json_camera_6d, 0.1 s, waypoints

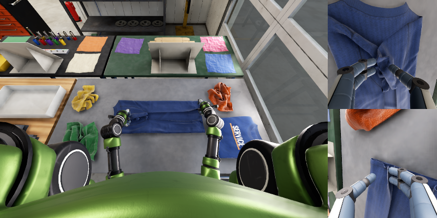R 267 -18 857, 0 -11 99, 27 96 10, 28, tips 0 -23 145, 12 22 146, -12 22 147. L -245 63 797, 0 10 99, 18 -98 10, 28, tips 0 23 145, 12 -22 147, -12 -22 147. Base. Head 0 62. Camera 1598, 0 -47 -88
{"right": {"position": [0.267, -0.018, 0.857], "rotation": [0.964, -0.264, -0.030, 0.266, 0.959, 0.102], "gripper": 0.028, "thumb": [0.000, -0.023, 0.145], "index": [0.012, 0.022, 0.146], "middle": [-0.012, 0.022, 0.147]}, "left": {"position": [-0.245, 0.063, 0.797], "rotation": [-0.983, -0.180, 0.018, 0.181, -0.978, 0.101], "gripper": 0.028, "thumb": [0.000, 0.023, 0.145], "index": [0.012, -0.022, 0.147], "middle": [-0.012, -0.022, 0.147]}, "base": [0.000, 0.000, 0.000], "head": [-0.001, 1.083]}

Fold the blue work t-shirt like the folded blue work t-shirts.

{"right": {"position": [0.265, -0.035, 0.814], "rotation": [0.950, -0.310, 0.028, 0.311, 0.949, -0.056], "gripper": 0.028, "thumb": [0.000, -0.024, 0.145], "index": [0.012, 0.022, 0.146], "middle": [-0.012, 0.022, 0.147]}, "left": {"position": [-0.255, 0.028, 0.773], "rotation": [-0.981, -0.192, 0.031, 0.194, -0.967, 0.164], "gripper": 0.028, "thumb": [0.000, 0.023, 0.145], "index": [0.012, -0.022, 0.146], "middle": [-0.012, -0.022, 0.147]}, "base": [0.000, 0.000, 0.000], "head": [0.002, 1.083]}
